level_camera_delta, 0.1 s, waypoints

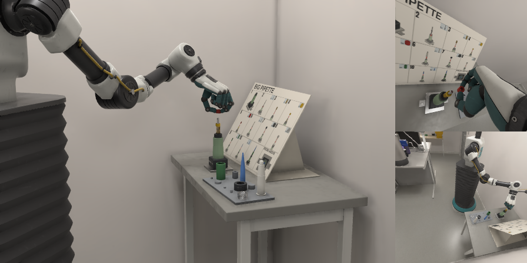R 66 277 1668, 5 100 3, 96 -4 -27, 4, tips 18 33 106, 19 59 108, 7 45 63, -10 42 56, -22 41 51. Base. Camera 468, 0 20 98, 100 1 0

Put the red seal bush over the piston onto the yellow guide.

R501510514502500500496t501504498i501494497m500499500r500500500l500500500 B500500501
